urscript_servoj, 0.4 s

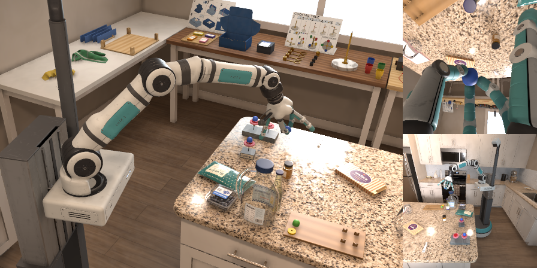R joints -32 39 64 -1 50 -55, 717 410 367, 40 23 -89, 0 97 25, 22, tips 0 -19 146, 100 -32 140, 12 15 147, -11 15 146, -96 -31 141. Torso joints 845. Base. Camera 602 -1057 1204, -12 84 -52, 98 17 4
servoj([-0.5591, 0.6864, 1.1126, -0.0181, 0.8663, -0.9525])
rq_move(220)
set_thumb([0.000, -0.019, 0.146])
set_index([0.100, -0.032, 0.140])
set_middle([0.012, 0.015, 0.147])
set_ring([-0.011, 0.015, 0.146])
set_little([-0.096, -0.031, 0.141])
set_torso([0.845])
set_base([0.000, 0.000, 0.0000])

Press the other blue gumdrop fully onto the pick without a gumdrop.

servoj([-0.5570, 0.6895, 1.1088, -0.0158, 0.8677, -0.9553])
rq_move(245)
set_thumb([0.000, -0.014, 0.144])
set_index([0.103, -0.034, 0.137])
set_middle([0.009, 0.013, 0.145])
set_ring([-0.009, 0.012, 0.144])
set_little([-0.096, -0.032, 0.141])
set_base([-0.078, 0.032, -0.0022])
